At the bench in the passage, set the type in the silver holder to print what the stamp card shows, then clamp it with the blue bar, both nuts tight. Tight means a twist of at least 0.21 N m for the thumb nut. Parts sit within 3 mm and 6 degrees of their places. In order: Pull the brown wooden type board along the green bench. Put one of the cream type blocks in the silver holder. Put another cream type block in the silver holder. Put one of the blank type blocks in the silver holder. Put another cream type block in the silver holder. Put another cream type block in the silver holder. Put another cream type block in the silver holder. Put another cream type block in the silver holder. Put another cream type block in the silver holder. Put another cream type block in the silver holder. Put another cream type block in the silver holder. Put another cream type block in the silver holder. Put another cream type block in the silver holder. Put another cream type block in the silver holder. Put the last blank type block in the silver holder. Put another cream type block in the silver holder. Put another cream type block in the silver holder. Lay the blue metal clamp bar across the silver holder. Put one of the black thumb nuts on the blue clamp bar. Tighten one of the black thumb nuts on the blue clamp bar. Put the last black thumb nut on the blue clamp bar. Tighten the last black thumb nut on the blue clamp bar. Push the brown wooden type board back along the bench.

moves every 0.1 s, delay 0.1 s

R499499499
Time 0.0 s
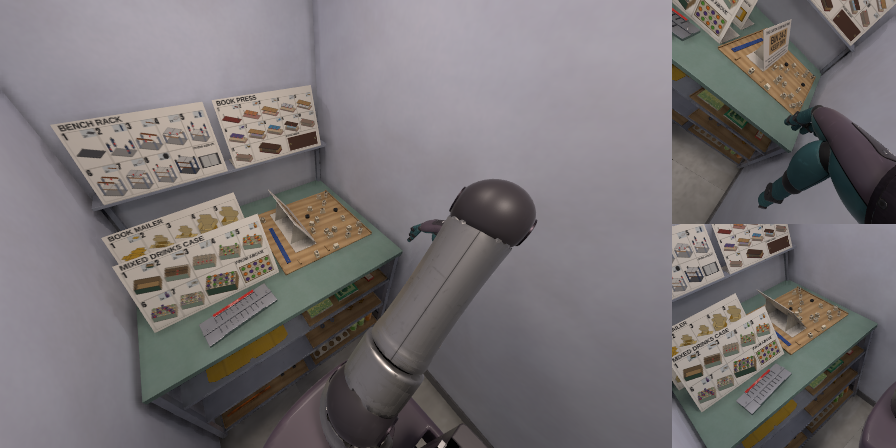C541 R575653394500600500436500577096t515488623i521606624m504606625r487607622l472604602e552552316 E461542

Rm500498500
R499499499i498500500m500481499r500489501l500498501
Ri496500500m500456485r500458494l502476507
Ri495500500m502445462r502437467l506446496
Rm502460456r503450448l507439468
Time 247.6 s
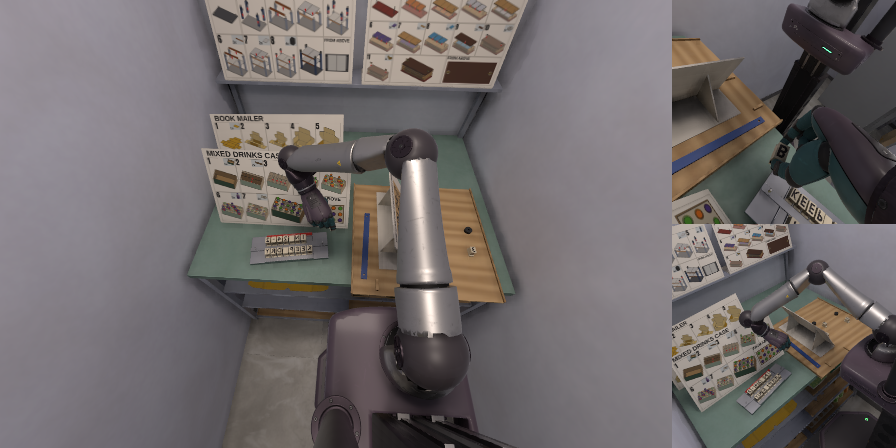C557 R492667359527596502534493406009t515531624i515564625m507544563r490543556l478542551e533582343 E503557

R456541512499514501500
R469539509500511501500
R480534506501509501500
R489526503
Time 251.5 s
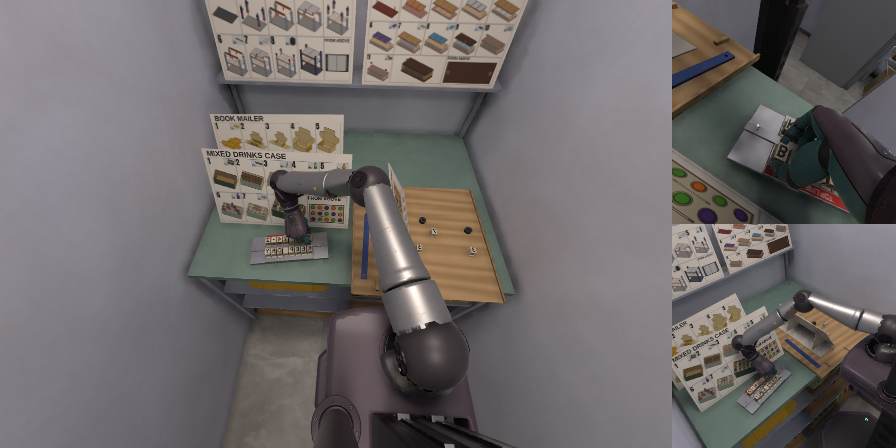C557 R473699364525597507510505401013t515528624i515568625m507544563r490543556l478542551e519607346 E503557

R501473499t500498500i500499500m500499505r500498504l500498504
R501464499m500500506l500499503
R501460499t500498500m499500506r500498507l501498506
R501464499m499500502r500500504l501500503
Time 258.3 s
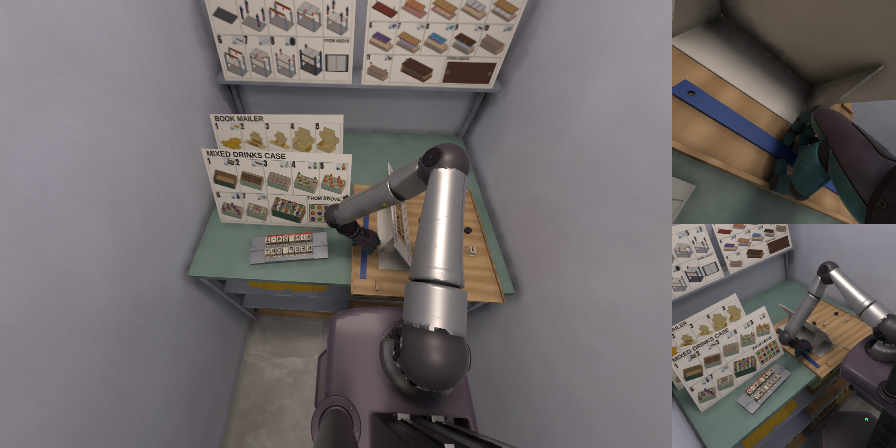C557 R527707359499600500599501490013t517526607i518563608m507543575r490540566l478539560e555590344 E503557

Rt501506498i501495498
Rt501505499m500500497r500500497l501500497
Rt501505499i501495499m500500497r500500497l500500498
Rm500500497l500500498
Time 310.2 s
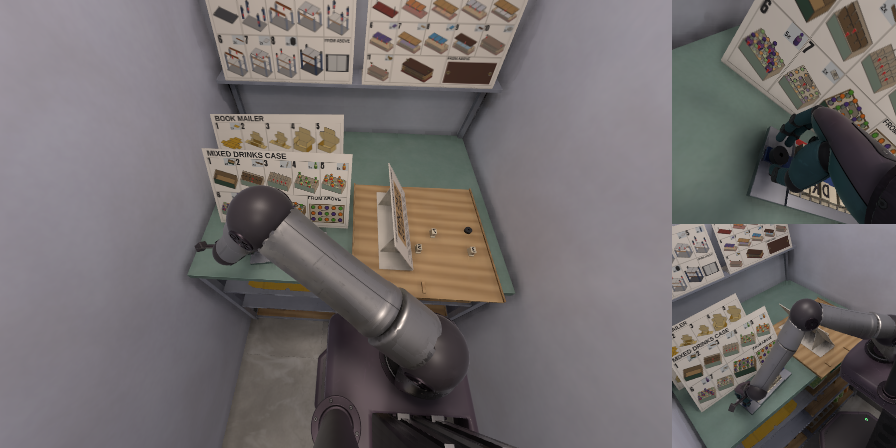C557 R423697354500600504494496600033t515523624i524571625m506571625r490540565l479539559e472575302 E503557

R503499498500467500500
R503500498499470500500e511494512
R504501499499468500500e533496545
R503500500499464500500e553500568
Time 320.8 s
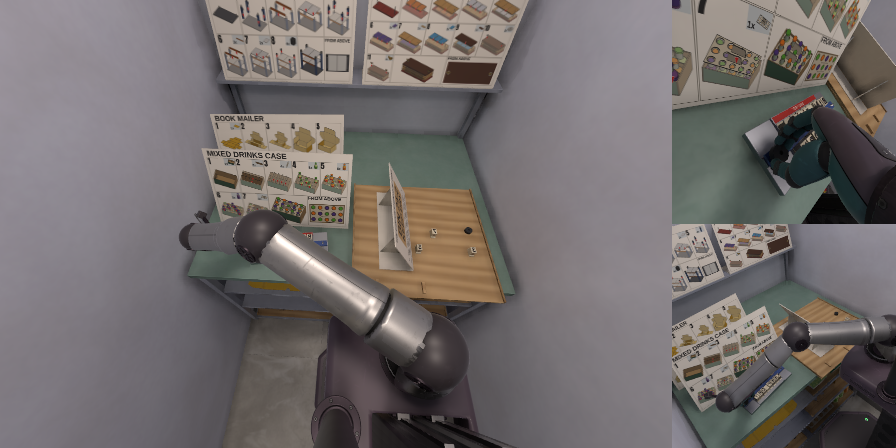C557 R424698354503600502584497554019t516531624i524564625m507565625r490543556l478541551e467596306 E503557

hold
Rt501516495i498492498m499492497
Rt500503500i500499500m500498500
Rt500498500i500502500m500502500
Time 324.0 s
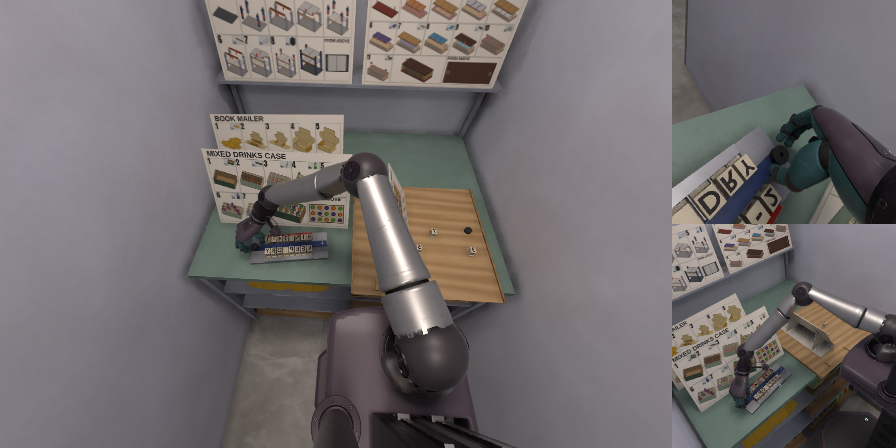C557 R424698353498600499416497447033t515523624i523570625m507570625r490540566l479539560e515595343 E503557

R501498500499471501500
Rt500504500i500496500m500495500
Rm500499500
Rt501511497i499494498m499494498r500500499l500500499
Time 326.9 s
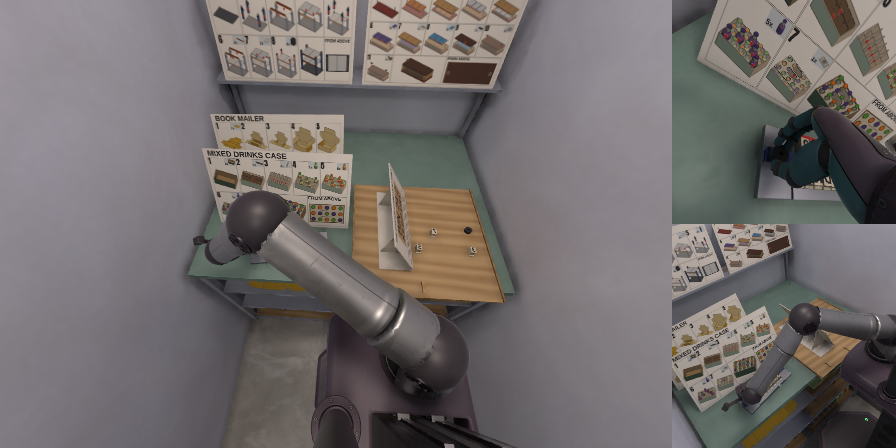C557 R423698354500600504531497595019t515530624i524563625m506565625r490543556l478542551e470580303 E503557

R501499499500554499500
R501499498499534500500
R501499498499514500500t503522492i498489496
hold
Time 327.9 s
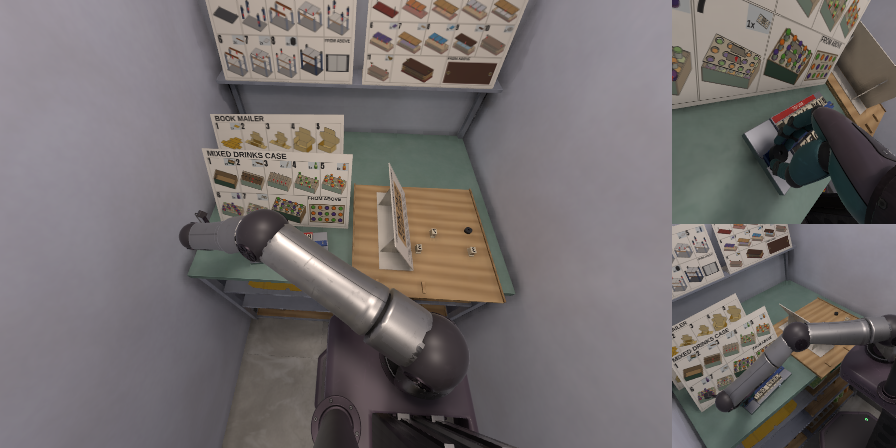C557 R423698354503600501584497554021t516529624i525564626m506566626r490543556l478542551e467597307 E503557

Rt499494500i499506500m500506500r500499502l500499501
Ri499506500m500505500r500498504l501498503
Rm500501500r501497505l501498505
Ri500501500r500499506l500499503
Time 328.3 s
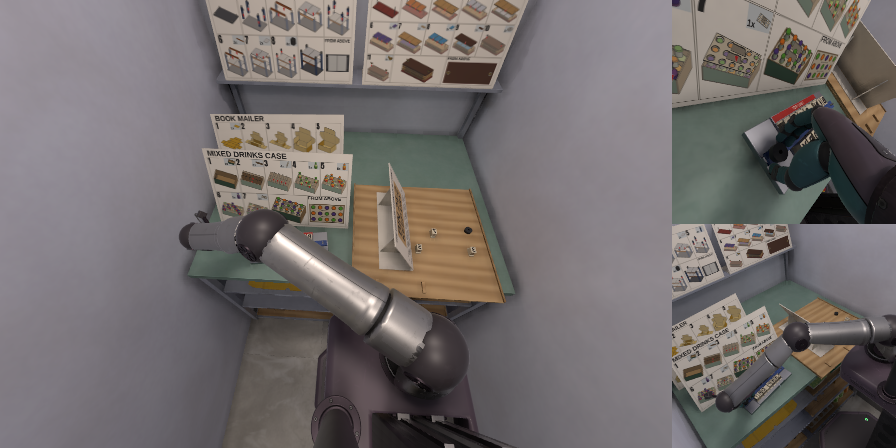C557 R423698354503600501584497554033t515524624i524571626m506572626r490541559l478540553e467597307 E503557

R501498500501490500500i500499500e499491494
R501498500501470500500r500500504l500500502
R502498499501451500500r500500502
R502498498500440500500r500500502e511451489
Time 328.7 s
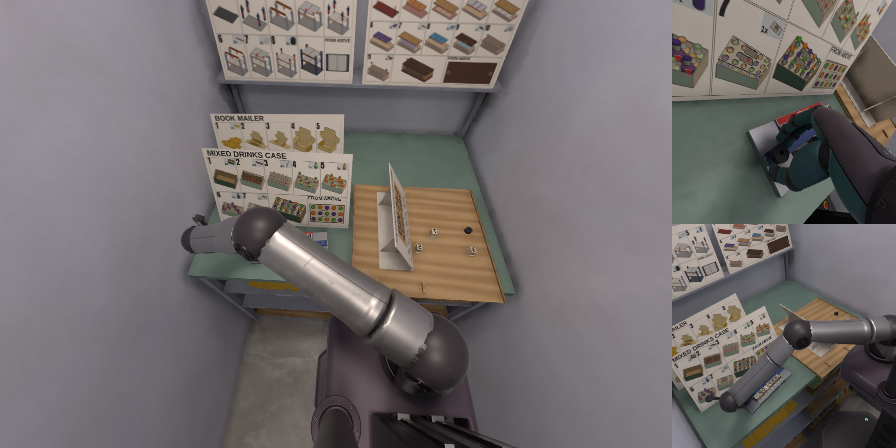C557 R423698354502600503572496570033t515523624i524571626m506571626r490540564l478539556e467593305 E503557

R502499498500437500500l500500502
R502499498500436500500
R503499497500442500500
R503499497500453500500l501500501e505480489
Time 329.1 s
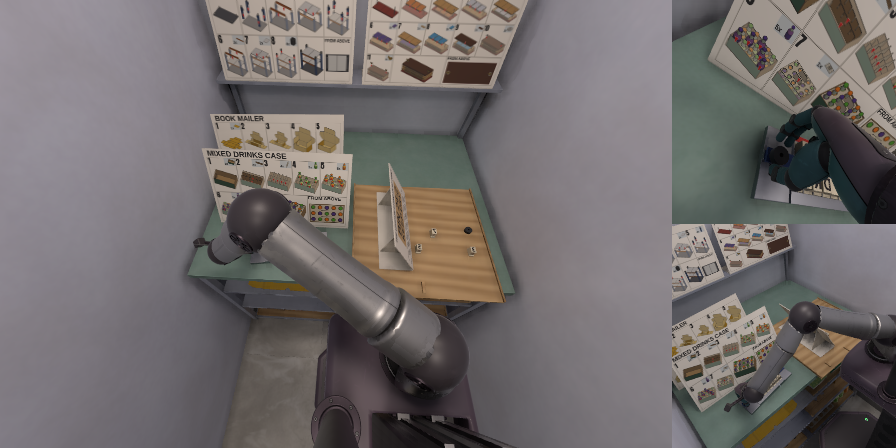C557 R423698354500600504504496600033t515523624i524571626m506571626r490541566l478539559e471577302 E503557

R502499497500463501500e497489484
R502500498500469501500e501493494
R503500498499470500500e517494521
R505501499499467499500e541497555
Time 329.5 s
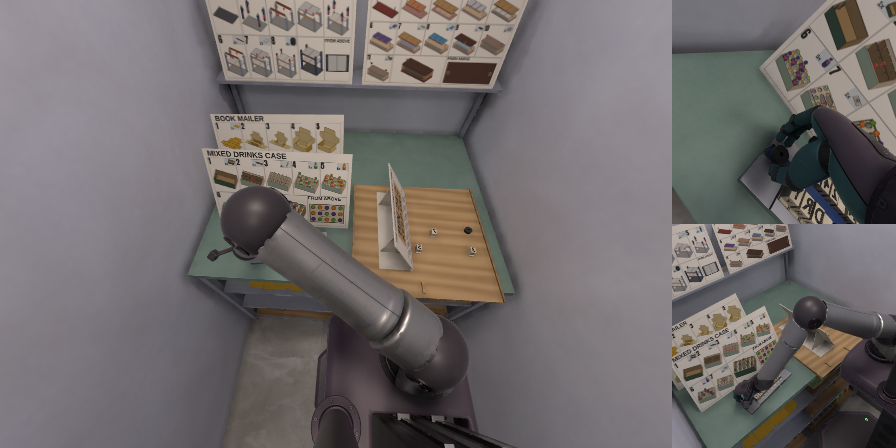C557 R423698354498600503459496591033t515523624i524571626m506571626r490541566l479539559e472571299 E503557

R503499500500463500500e558501571
R501498501500460501500
R499497500500452502500
R499497500500444502500
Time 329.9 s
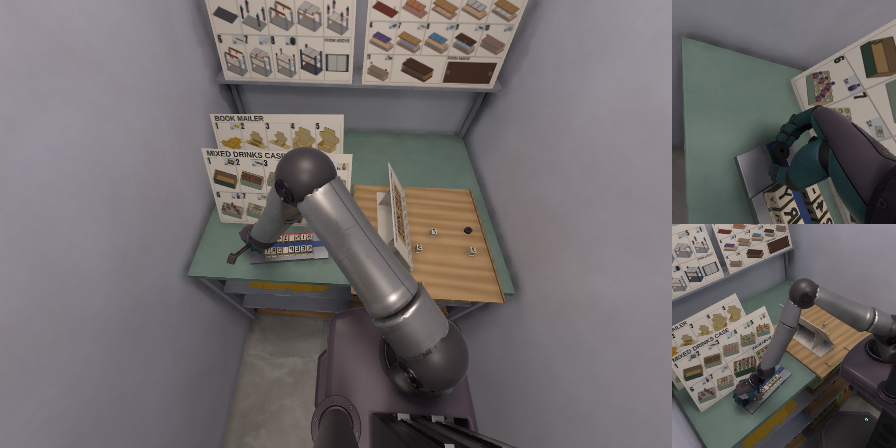C557 R424698353499600502423498564033t515523624i524571626m506571626r490541566l479539559e488571318 E503557

R500497502500439502500
R501496504500437502500e562553549
R502497505500437502500e540555534
R501497504500436502500
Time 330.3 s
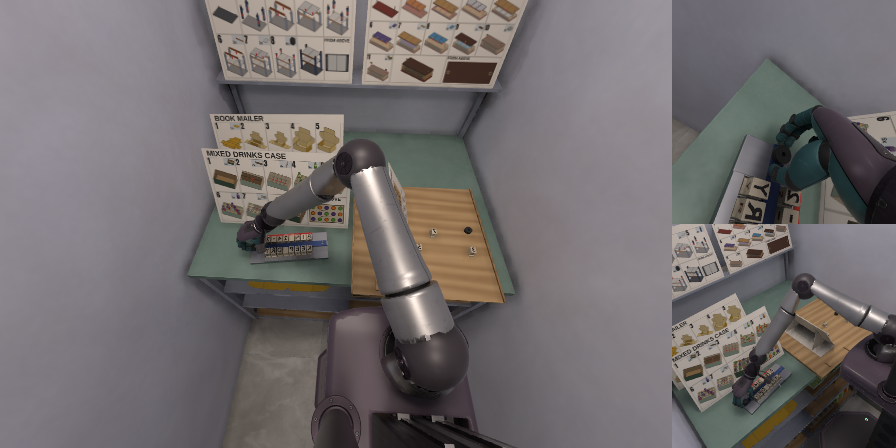C557 R423698353498600500400498496033t515523624i524571626m506571626r490541566l479539559e511583338 E503557

R501498503499436502500
R500498502499439501500t500505500i500494500m500494500
R501499501499456501500
R501498500499477501500t500505500i500494500m500494500
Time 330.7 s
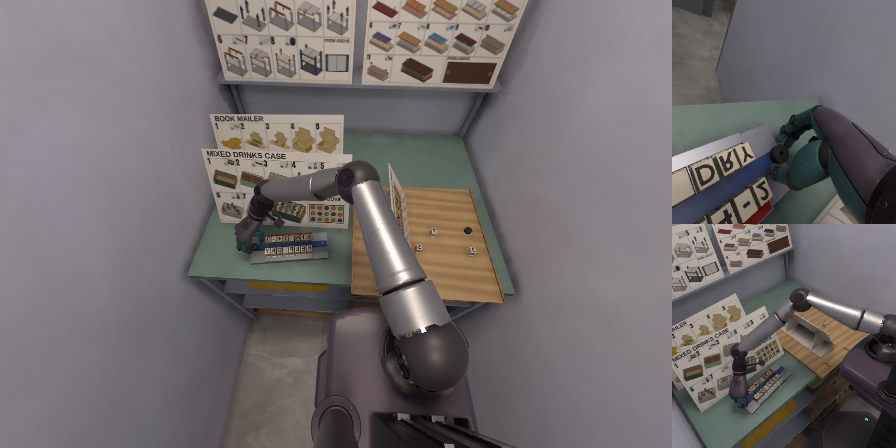C557 R424698354498600498430497429028t515525624i524568626m506568626r490541566l479539559e512601343 E503557

Rt500505500i500495500m500499500
R501498500500501500500t500503499i500497499m500497499
R500499499500519500500t501513496i499492497m500491496r500500498l500500499
R500499499500540500500t502523492i498488496m499486494r500500497l500500497
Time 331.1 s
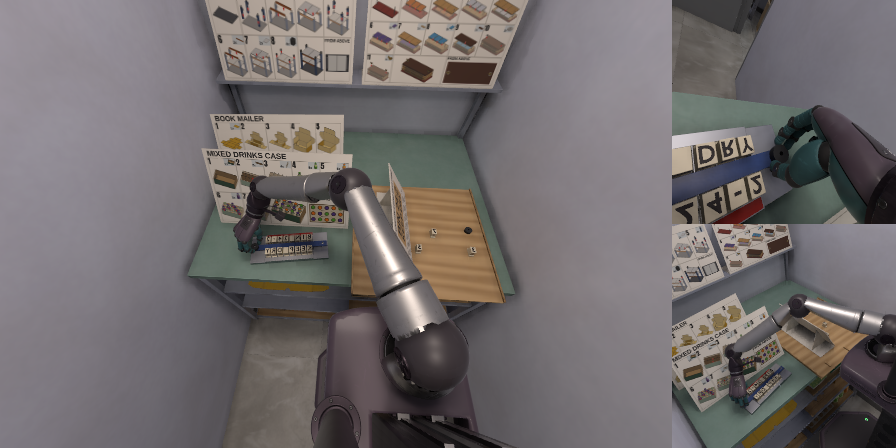C557 R424698354498600497438497422022t515528624i524565626m506566626r490541566l479539559e508606342 E503557

R501498498500556501500t502525491i498488496
R501498498500562501500t501518494i498491497m499490496r500500497l501501497
R500498498500564500500t502521493i498490497m500489495r500500497
R500499498500564500500t503523492i498489497m500487495l501501498
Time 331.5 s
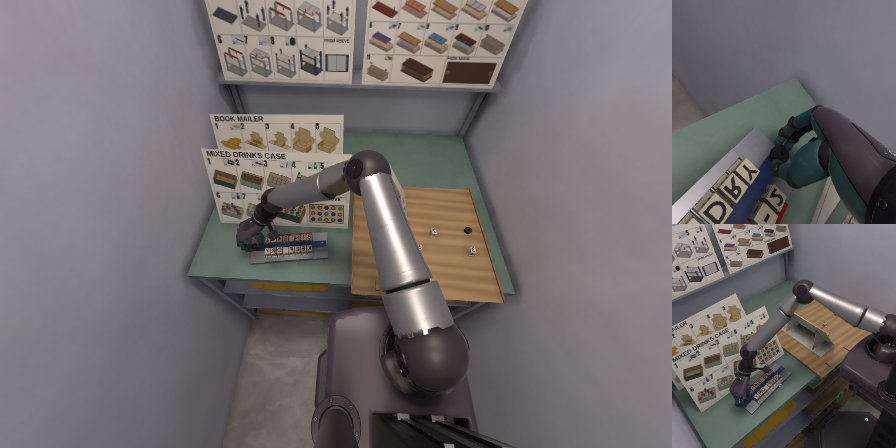C557 R423698353497600498403497475020t515529624i524563625m506565625r490540562l479540556e516594343 E503557

R500499498501564500500t503526490i498487496m500486494r500500497l500500498
R501499498501563500500m499486494l500500498e426454441
R501498498501556500500r500501497l500500498
R502498499501548499500l500501498
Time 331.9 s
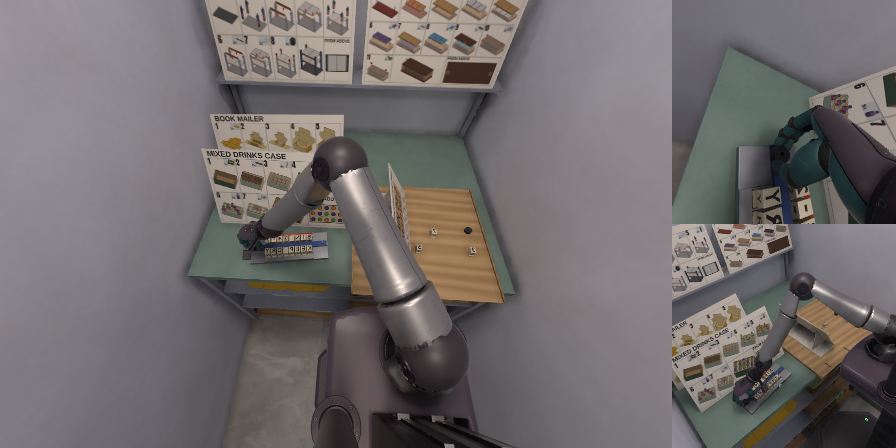C557 R423698353497600500413497550019t514530624i524562625m506565625r490540559l479540553e501576331 E503557

R502499499501542499500e433490428
R502499499501537499500t504524491i498487495r500501498l500501499
R500498499501532499500e450505435
R500497499501529499500e468507459
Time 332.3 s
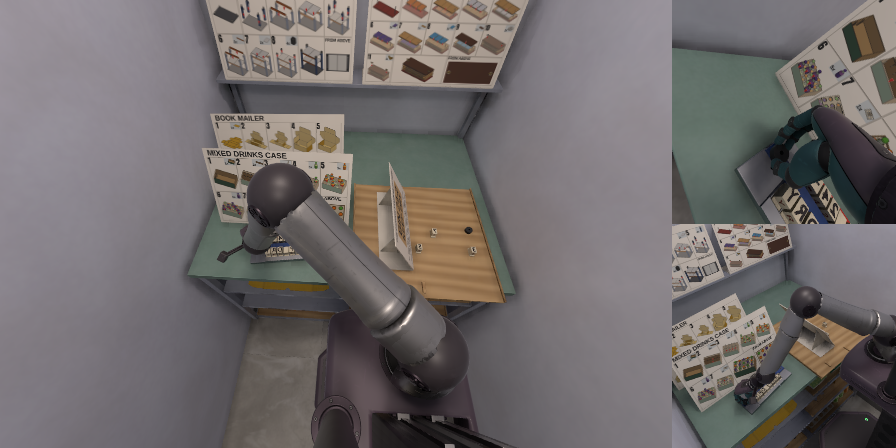C557 R424698354497600502449497586019t516530624i524564625m506565625r490542557l478542551e480570308 E503557

R500498499501527499500e487507487
R500498499501528500500t501521493i498489496m500488495r499501499l500500499e501508510
R500498500500538500500t501517495i498491497m500490496
R500498500500550500500
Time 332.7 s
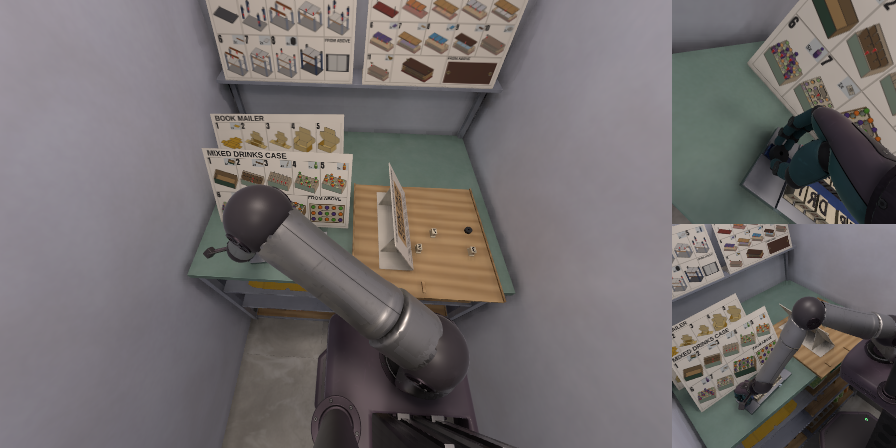C557 R424698354498600504481496598019t516530624i524563625m506564625r490542556l478542551e473572300 E503557

R500498499500559499500t501521493i498490497m499489496
R500499498499563499500t502525491i499489496m499489495
R500499498499564500500t502527490i498488496m499487494
R501498498499562500500e486555508
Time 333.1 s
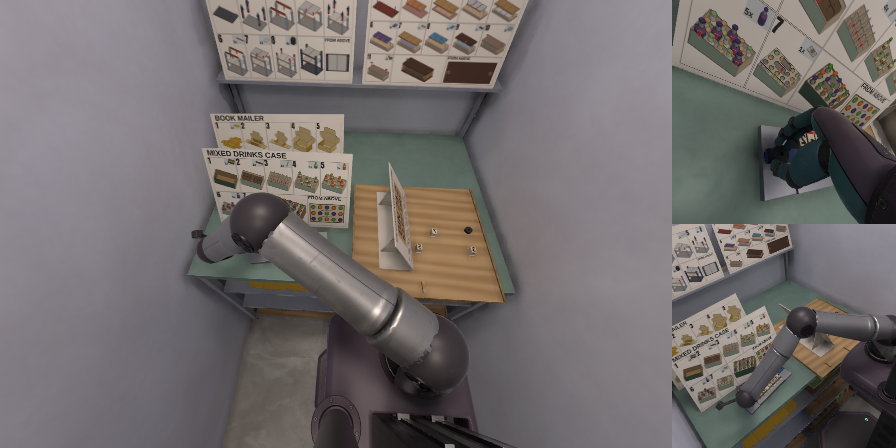C557 R423698354501600503549496587019t515529624i524562625m506564625r490543555l478542550e470582304 E503557

R501498498500544499500t503526490i498488496
R501498497500523499500
hold
hold
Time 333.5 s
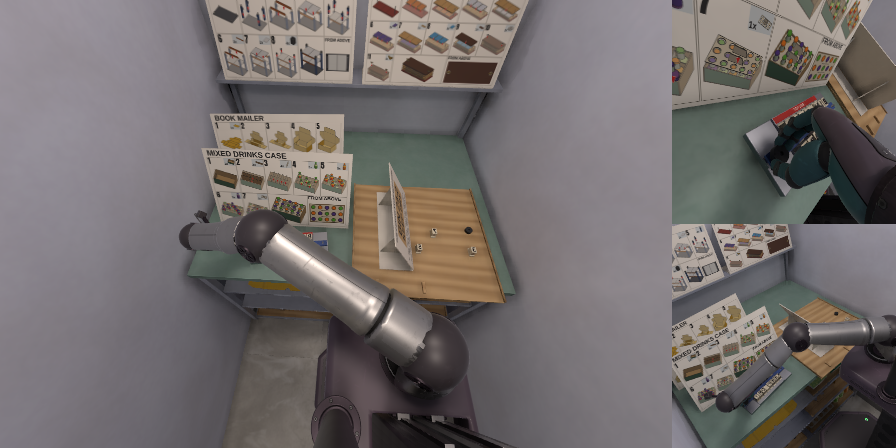C557 R424698354503600502584496554019t516530624i524563625m505564625r490543555l478542550e467596306 E503557

hold
Rt501514496i499493498m500492497
Rt500501500i500499500m500499500
Rt500498500i500502500m500502500
Rt500496500i500504500m500504500
Rt499495499i499506499m500505499r500499502l500499501
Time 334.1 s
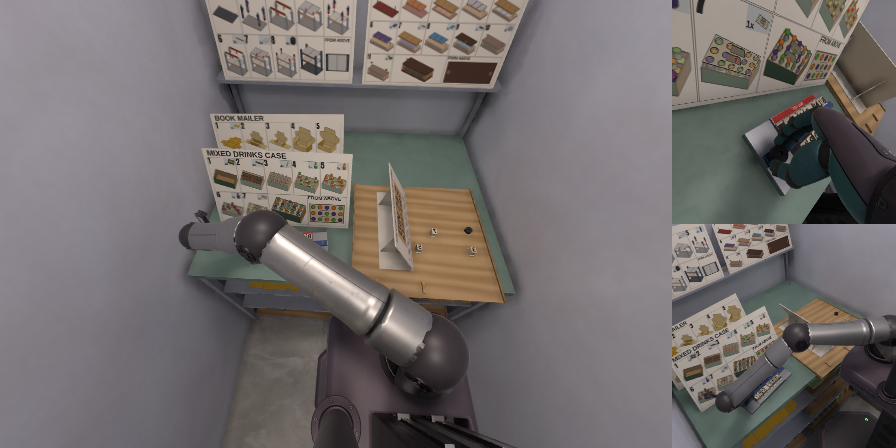C557 R423698354503600502585496553023t516528624i524565626m506566626r490543555l478542550e467597306 E503557

Rt499495500r500499504l501498505
Rt499497500r500498507l501499504
Rm501500500l501499506
R501499500500490500500
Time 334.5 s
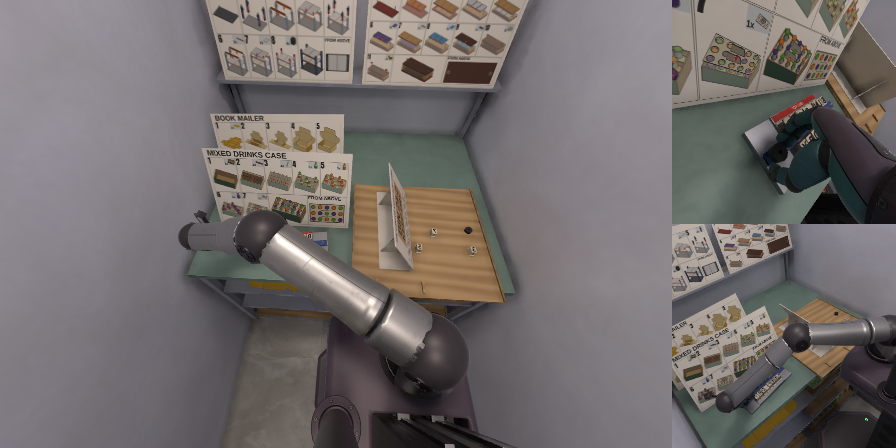C557 R423698354503600502584496554033t515523624i523571625m506571625r490541560l478540554e467596306 E503557

R501499500500470500500r500500502l500499504
R502498499500451500500r500500502l500500502
R502498498500440500500r500500502e512450490
R502498498500436501500r500500502
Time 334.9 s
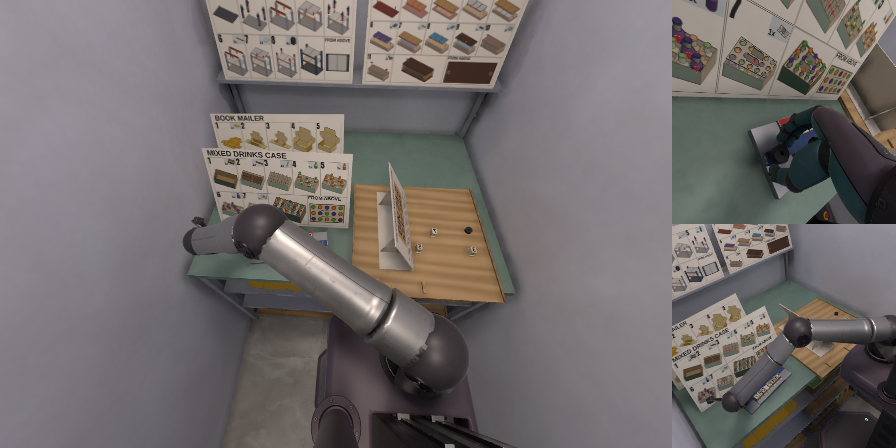C557 R423698354503600503566496575033t515523624i523571625m507570625r490540564l478539559e468589305 E503557

R502499498500436501500l501500501
R503499497500441500500
R503500496500451500500e504480489
R503499497500461500500e498488485
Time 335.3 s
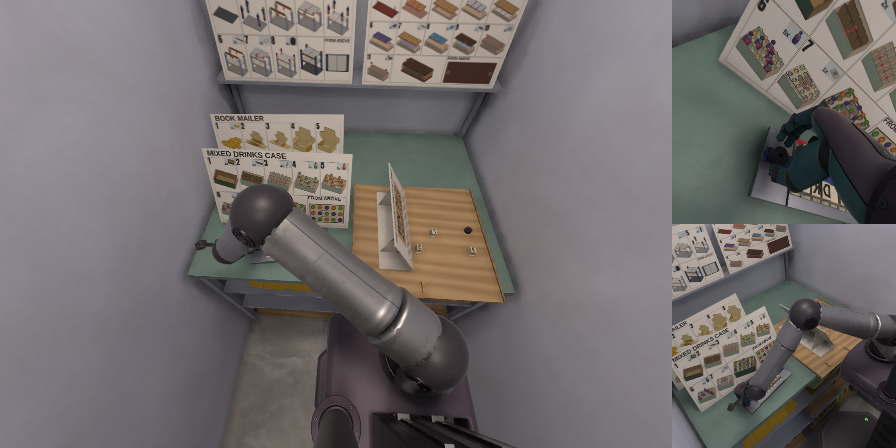C557 R423698354500600504496496600033t515523624i523571625m507570625r490540566l479539560e473574303 E503557

R503500497500467500500e504492499
R504500498500468500500e524495530
R504501499499465500500e548499561
R502499501499461501500e561504571
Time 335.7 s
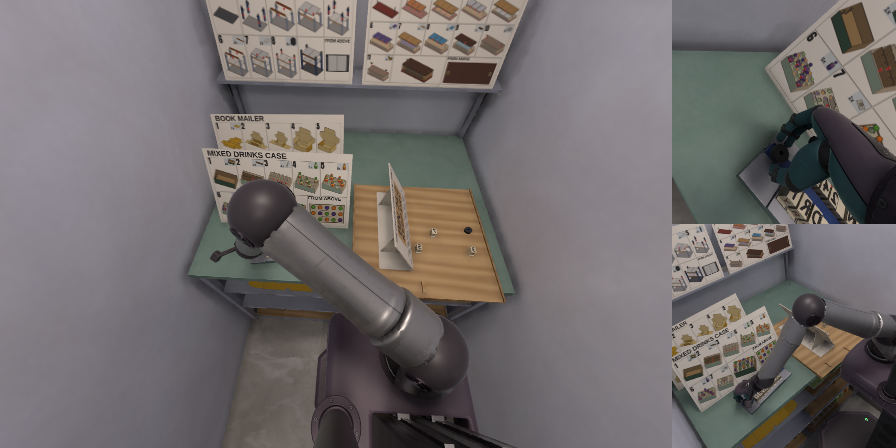C557 R424698354499600503452497588033t515523624i523571625m507570625r490540566l479539560e476570303 E503557

R500497501500455502500
R499497500500448502500
R500497501500442502500
R501497503500438502500
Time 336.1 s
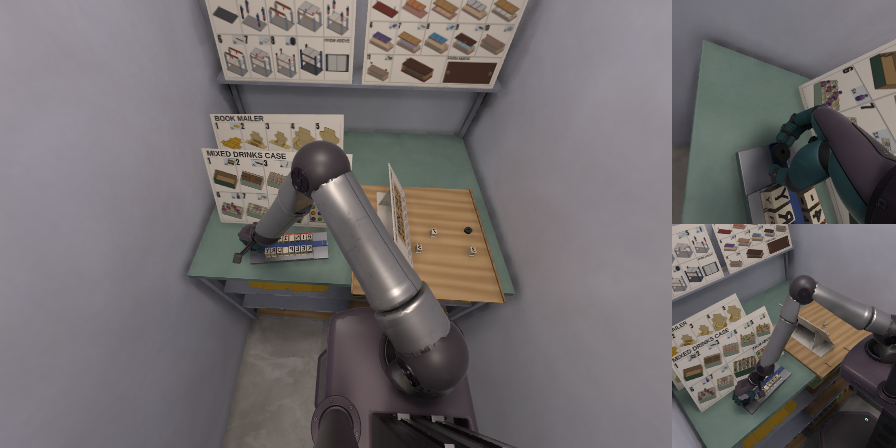C557 R424698353498600501415498552033t515523624i523571625m507570625r490540566l479539560e496573326 E503557

R502497504500437502500e552552541
R502497504500436502500
R501497503500436502500
R500498503499436501500
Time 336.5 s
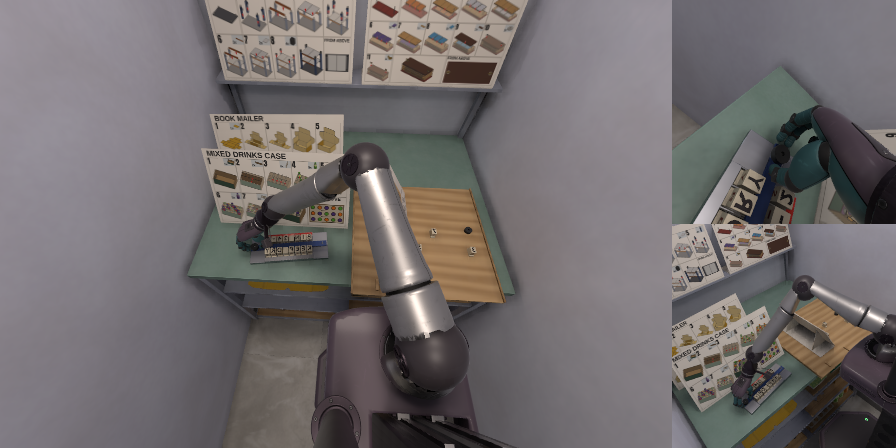C557 R424698353498600500402498479033t515523624i523571625m507570625r490540566l479539560e514589342 E503557

R501499503499445501500t500508500i500492500m500495500
R501499501499464501500t500510500i500490500
Rt500504500i500494500m500495500
Rt500498500i500501500m500499500
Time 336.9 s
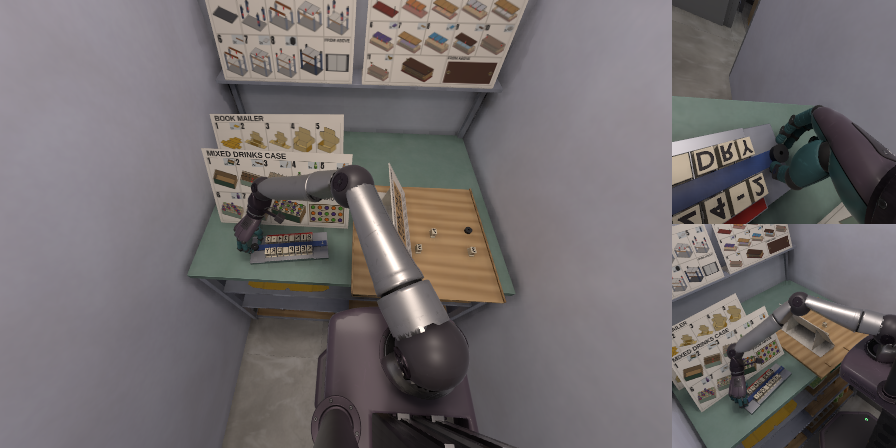C557 R424698354498600497436497423023t515528624i524565625m507567625r490540566l479539560e508604342 E503557

Rt500507498i499497499m500496498r500500499l500500499
Rt502519494i499492497m499491496r500500497l500500497
Rt502521493i499489497m499489495
Rt501517495i499491498m500490497r500500497l501500497
